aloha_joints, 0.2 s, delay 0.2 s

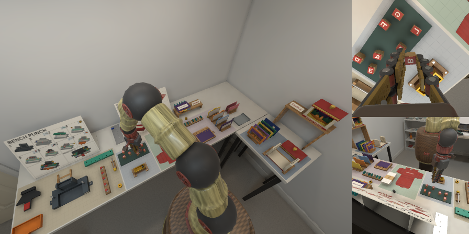R joints -14 29 31 92 0 28 63, 579 135 100, 1 0 -100, -75 -66 -1, 19. Torso joints 319. Camera 46 154 1007, 55 -34 -76, -52 -86 0
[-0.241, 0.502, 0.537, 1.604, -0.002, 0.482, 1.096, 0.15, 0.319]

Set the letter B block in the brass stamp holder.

[-0.278, 0.460, 0.563, 1.652, 0.013, 0.452, 0.333, 0.11, 0.319]
